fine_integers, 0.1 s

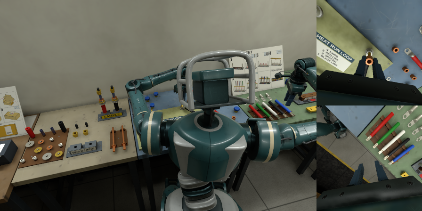R 373 -450 185, 1 0 -100, 98 -20 1, 33. L 489 99 91, 0 0 -100, 75 -66 0, 20. Base. Camera -497 92 822, 78 13 -62, 12 -99 -6
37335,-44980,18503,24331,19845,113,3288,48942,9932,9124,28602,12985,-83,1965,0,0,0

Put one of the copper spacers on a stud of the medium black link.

37337,-44981,18506,24331,19844,115,3288,48942,9932,8924,28600,12987,-81,1083,4,-17,2
